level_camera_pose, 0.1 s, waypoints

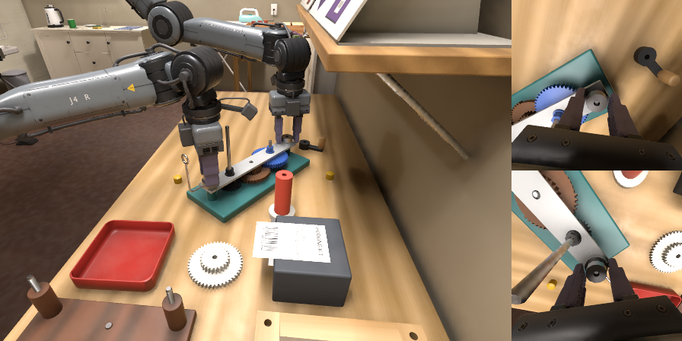R -96 323 487, 0 100 0, 34 0 -94, 37. L 84 334 681, 1 100 0, 99 -1 14, 37. Base. Camera 409, 0 54 84, 100 0 0
R476581372500600500534500406037 L521584420501600500599499514037 B500500500

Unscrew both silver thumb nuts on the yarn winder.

R476581372500600500511500401020 L521584420500600500600500491020
